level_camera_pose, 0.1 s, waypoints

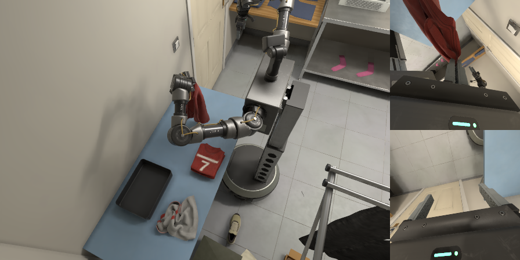R 259 1140 1503, 0 100 0, -41 0 -91, 110. L -79 1046 957, 28 71 64, -29 -57 76, 3. Base. Camera 1573, -5 85 52, 100 6 0
R565785626500600500459500409110 L480761489528571564471443576003 B500500500

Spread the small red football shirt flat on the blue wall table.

L480762489529572563470444577000
